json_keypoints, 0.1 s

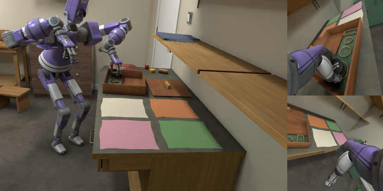R 515 -293 223, 0 0 -100, 100 0 0, 96, tips 15 -12 123, 21 106 124, 4 106 125, -13 107 122. L 486 113 60, 0 0 -100, -100 8 0, 55, tips 15 -12 124, 24 -82 125, 6 -83 125, -10 -43 56. Base. Camera 1690 -1075 585, -56 73 -38, 77 64 9
{"right": {"points": [514.8, -292.8, 343.0, 456.9, -293.3, 223.0, 572.9, -293.0, 223.0], "thumb": [15.0, -12.1, 123.0], "index": [21.1, 105.7, 124.2], "middle": [3.9, 106.4, 125.3], "ring": [-12.5, 106.8, 121.6]}, "left": {"points": [486.5, 112.8, 180.4, 448.9, 116.0, 60.4, 524.0, 109.9, 60.3], "thumb": [15.4, -12.4, 124.4], "index": [23.7, -82.4, 125.1], "middle": [6.0, -83.0, 125.1], "ring": [-9.9, -43.0, 55.8]}, "base": [0.0, 0.0, 0.000]}

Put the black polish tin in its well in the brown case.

{"right": {"points": [514.8, -292.9, 342.9, 456.8, -293.3, 222.9, 572.8, -293.1, 222.9], "thumb": [14.9, -12.0, 123.1], "index": [21.1, 105.6, 124.3], "middle": [3.9, 106.3, 125.3], "ring": [-12.6, 106.7, 121.6]}, "left": {"points": [486.5, 112.8, 178.4, 456.2, 115.4, 58.4, 516.7, 110.4, 58.4], "thumb": [16.2, -29.8, 122.1], "index": [22.8, -73.5, 124.4], "middle": [6.0, -73.5, 123.4], "ring": [-9.9, -42.6, 56.0]}, "base": [0.1, -0.1, 0.000]}
